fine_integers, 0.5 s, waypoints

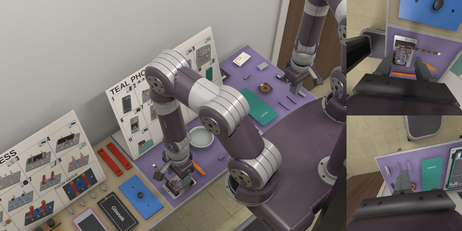R 283 -269 91, 0 1 -100, 1 100 1, 0. L 301 239 46, 1 0 -100, 100 1 1, 59. Base. Camera -296 679 1401, 48 -35 -81, -63 -77 -4
28315,-26860,9111,-111,-31384,-201,0,30114,23943,4634,22111,22261,104,5884,0,0,0

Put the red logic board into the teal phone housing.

28298,-26789,9207,-41,-31386,-167,21,29804,24197,3634,22109,22262,101,5084,11,-2,1
